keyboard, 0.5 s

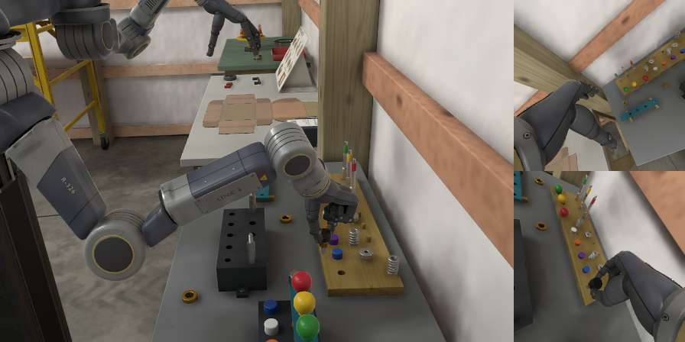R 109 482 735, 0 100 0, 71 1 70, 10, tips 15 29 124, 16 64 126, 7 44 64, -10 41 57, -22 41 51. L -71 226 1202, 0 100 0, -100 0 1, 96, tips 15 12 123, 21 -106 124, 4 -106 125, -13 -107 122, -28 -104 102. Base. Camera 598, -2 43 90, 100 4 0

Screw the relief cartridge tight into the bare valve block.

R> a96 r60 w1 x10 thumb 1 0 0 ring -1 2 -2
